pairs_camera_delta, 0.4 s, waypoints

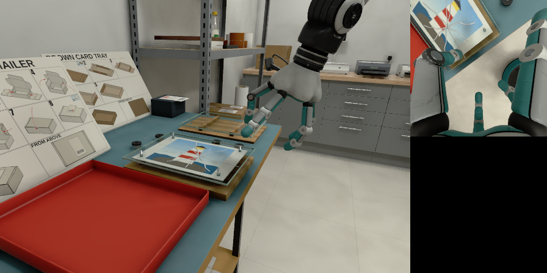R 151 -13 576, -31 83 46, 84 46 -27, 93, tips 0 -60 147, 113 -37 129, 30 42 147, -30 42 147, -111 -36 131. Base. Camera 315, 3 -94 -34

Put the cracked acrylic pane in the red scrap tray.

position x=-11 y=+2 z=-7 rotation rx=+1.1 ry=-1.6 rz=+2.9 grip=-33 thumb thumb_x=+0 thumb_y=+15 thumb_z=+0 index index_x=+0 index_y=+0 index_z=+0 middle middle_x=-11 middle_y=-16 middle_z=+0 ring ring_x=+11 ring_y=-16 ring_z=+0 little little_x=-2 little_y=-1 little_z=-2 | base forward=+0 left=+0 turn_left=+0.0
